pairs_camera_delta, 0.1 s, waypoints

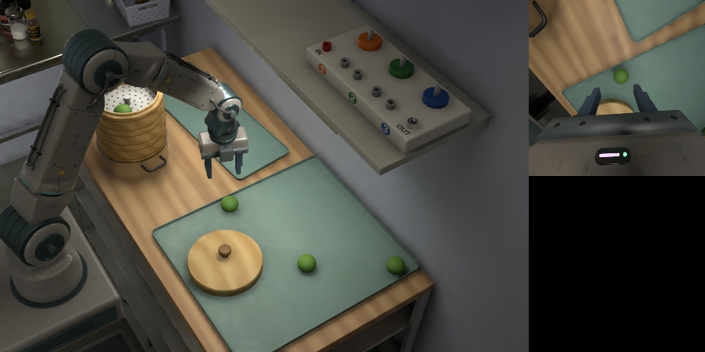R -99 -13 1781, -3 67 74, 97 -15 17, 60. Base. Camera 1442, 2 -68 -74

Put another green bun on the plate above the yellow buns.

position x=+1 y=+24 z=+18 rotation rx=+0.0 ry=+0.8 rz=+0.5 | base forward=+0 left=+0 turn_left=-0.1
